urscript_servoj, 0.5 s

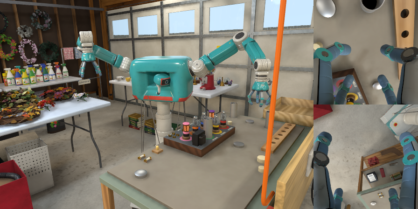R joints 116 75 -89 96 -61 98 135, 438 -308 364, 0 0 -100, 0 100 0, 126, tips 0 -73 123, 72 0 123, 0 72 123, -72 0 123. L joints 42 132 -74 105 -58 60 79, 217 654 181, 1 0 -100, -17 99 0, 66, tips 0 39 123, 39 0 123, 0 -39 123, -39 0 123. Torso joints 429. Base. Camera 1596 577 546, -90 -36 -27, -36 93 -4
servoj([2.0310, 1.3176, -1.5581, 1.6839, -1.0671, 1.7156, 2.3539]) # right
rq_move(0) # right
set_thumb([0.000, -0.073, 0.123]) # right
set_index([0.072, 0.000, 0.123]) # right
set_middle([0.000, 0.072, 0.123]) # right
set_ring([-0.072, 0.000, 0.123]) # right
servoj([0.7265, 2.3051, -1.2921, 1.8265, -1.0039, 1.0516, 1.3719]) # left
rq_move(123) # left
set_thumb([0.000, 0.039, 0.123]) # left
set_index([0.039, 0.000, 0.123]) # left
set_middle([0.000, -0.039, 0.123]) # left
set_ring([-0.039, 0.000, 0.123]) # left
set_torso([0.429])
set_base([0.000, 0.000, 0.0000])

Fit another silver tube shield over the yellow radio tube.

servoj([0.7436, 2.3059, -1.5901, 1.6353, -0.8556, 0.9444, 0.9938]) # left
set_thumb([0.000, 0.040, 0.123]) # left
set_index([0.040, 0.000, 0.123]) # left
set_ring([-0.040, 0.000, 0.123]) # left
set_base([0.000, 0.000, -0.0001])
